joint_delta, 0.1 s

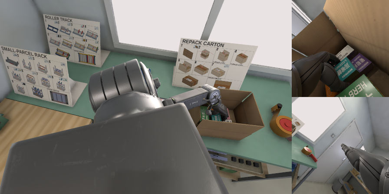R joints -6 77 -22 104 30 13 37, 505 -340 1099, 56 31 -77, 67 37 64, 25, tips 47 87 63, 22 121 82, 4 129 85, -15 122 82, -34 104 71. L joints 12 17 3 72 -137 59 139, 521 282 873, -4 -6 -100, -90 44 0, 57, tips 12 -4 105, 18 -73 105, 3 -73 105, -11 -74 102, -23 -77 91. Torso joints 919. Base. Head 75 57. Camera 71 67 1576, 14 53 -83, 97 -26 0

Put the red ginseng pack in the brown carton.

R500500500500500500500499t500500500i500500500r499499500 L499501500506499504504501t500500500i500500500m501499499r500499500l500501500 B500500500
